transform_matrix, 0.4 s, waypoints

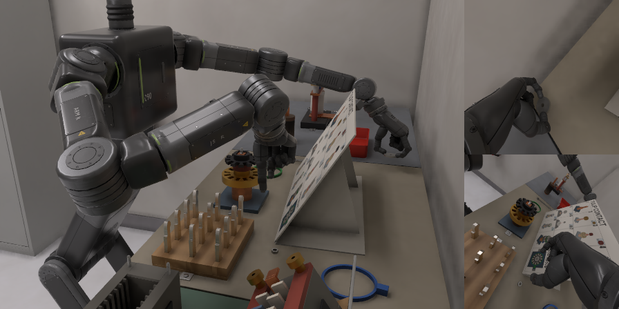R 412 -174 1053, 0 0 -100, 1 100 0, 34, tips 15 13 125, 15 80 126, 6 44 74, -10 40 66, -21 39 60. L 679 335 943, 1 0 -100, -95 30 0, 16, tips 16 -25 107, 24 -69 108, 6 -43 64, -10 -41 57, -22 -41 52. Base. Camera 602 -1000 1430, -29 89 -36, 95 30 -1
right matrix: -1.000 0.010 -0.001 0.412 0.010 1.000 -0.001 -0.174 0.001 -0.001 -1.000 1.053; gripper: 0.034; thumb: 0.015 0.013 0.125; index: 0.015 0.080 0.126; middle: 0.006 0.044 0.074; ring: -0.010 0.040 0.066; little: -0.021 0.039 0.060
left matrix: -0.301 -0.954 0.005 0.679 -0.954 0.301 0.001 0.335 -0.002 -0.005 -1.000 0.943; gripper: 0.016; thumb: 0.016 -0.025 0.107; index: 0.024 -0.069 0.108; middle: 0.006 -0.043 0.064; ring: -0.010 -0.041 0.057; little: -0.022 -0.041 0.052
base: 0.000 0.000 0.000

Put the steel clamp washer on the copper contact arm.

right matrix: -1.000 0.010 -0.002 0.411 0.010 1.000 -0.003 -0.173 0.002 -0.003 -1.000 1.053; thumb: 0.014 0.013 0.125
left matrix: -0.469 -0.883 0.003 0.590 -0.883 0.469 -0.002 0.362 0.000 -0.003 -1.000 1.000; gripper: 0.002; thumb: 0.021 -0.045 0.097; index: 0.021 -0.050 0.097; middle: 0.006 -0.044 0.062; ring: -0.011 -0.042 0.057; little: -0.021 -0.041 0.052
